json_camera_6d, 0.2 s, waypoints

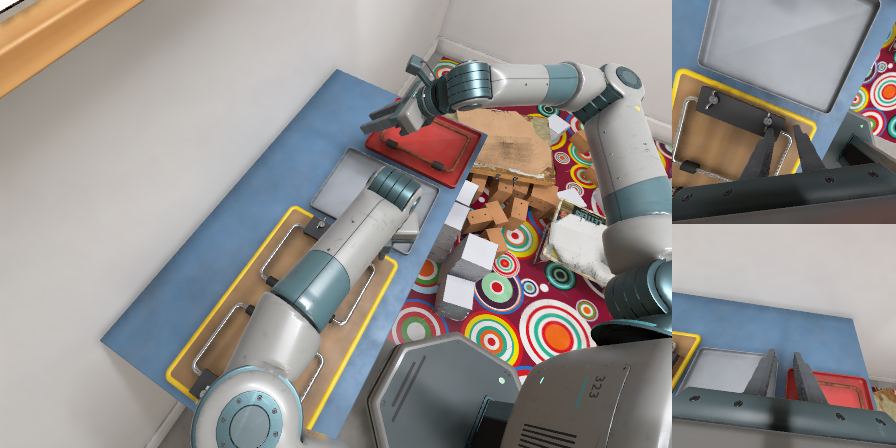R 86 -248 795, -60 0 80, 51 -77 38, 34. L 78 66 724, -3 43 90, 100 1 2, 36. Camera 735, 3 -43 -90
{"right": {"position": [0.086, -0.248, 0.795], "rotation": [-0.617, -0.642, -0.456, 0.515, -0.767, 0.383], "gripper": 0.034}, "left": {"position": [0.078, 0.066, 0.724], "rotation": [-0.002, -0.904, 0.428, 1.000, 0.009, 0.025], "gripper": 0.036}}

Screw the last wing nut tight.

{"right": {"position": [0.086, -0.248, 0.795], "rotation": [-0.617, -0.641, -0.456, 0.514, -0.767, 0.383], "gripper": 0.035}, "left": {"position": [0.059, 0.055, 0.729], "rotation": [-0.068, -0.901, 0.429, 0.997, -0.049, 0.055], "gripper": 0.036}}
